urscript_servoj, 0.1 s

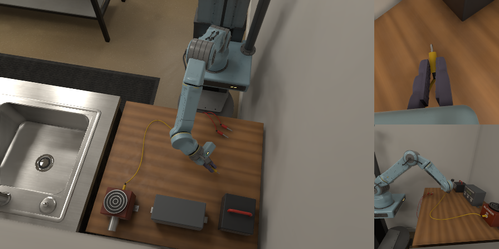R joints 10 48 3 87 56 61 41, 711 62 63, 37 74 -56, 89 -45 0, 9. Torso joints 493. Base. Camera 1028 -11 1129, -42 -5 -90, -17 99 2
servoj([0.1726, 0.8312, 0.0587, 1.5146, 0.9811, 1.0672, 0.7095])
rq_move(223)
set_torso([0.493])
set_base([0.000, 0.000, 0.0000])

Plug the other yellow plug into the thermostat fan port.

servoj([0.1519, 0.8036, 0.0402, 1.5671, 1.1616, 0.9254, 0.7376])
rq_move(255)
set_base([0.000, 0.000, -0.0001])
